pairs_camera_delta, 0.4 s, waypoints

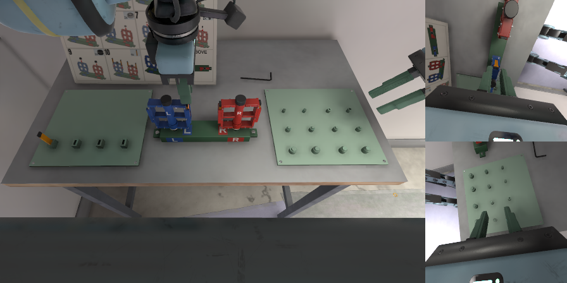R 370 -91 449, -62 39 68, -1 -87 49, 36. L -51 -95 393, 0 50 87, 0 87 -50, 18. Base. Head 0 60. Camera 439, 0 -50 -87

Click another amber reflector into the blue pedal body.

L: position x=+7 y=-1 z=-2 rotation rx=+0.0 ry=-0.4 rz=+0.2 grip=-18 | head pan=+0.1 tilt=-0.1
